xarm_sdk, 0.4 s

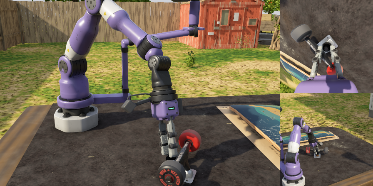R 316 249 60, 35 6 -94, -89 -30 -35, 22. Camera 833 111 371, -94 12 -30, 13 99 0
arm.set_servo_cartesian([315.6, 249.2, 59.7, -159.5, -2.9, -72.2])
arm.set_gripper_position(229)

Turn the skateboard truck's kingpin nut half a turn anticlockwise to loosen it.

arm.set_servo_cartesian([296.6, 241.6, 95.3, -159.4, -2.9, -72.2])
arm.set_gripper_position(499)
